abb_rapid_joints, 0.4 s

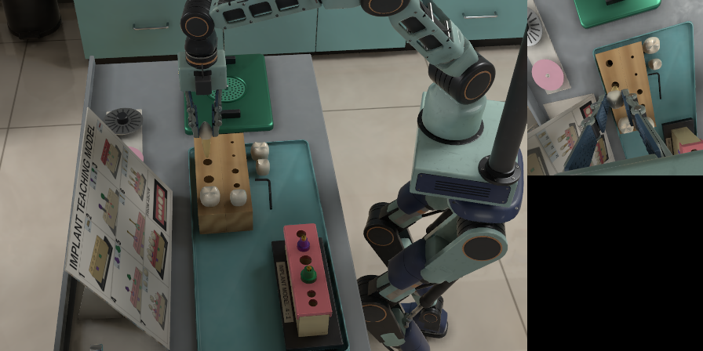R joints -43 35 -34 80 20 70 79, 553 195 173, 1 0 -100, -95 -31 -1, 28. Torso joints 332. Camera 155 1427 1318, 15 -69 -71, -98 -21 0
MoveAbsJ [-42.5,34.8,-33.9,80.0,19.7,70.4,79.1], vmax, fine, tool0;
g_MoveTo 28.0;
Set_torso [331.7];

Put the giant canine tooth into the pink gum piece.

MoveAbsJ [-44.7,29.8,-33.0,76.5,16.0,77.9,67.6], vmax, fine, tool0;
g_MoveTo 0.0;
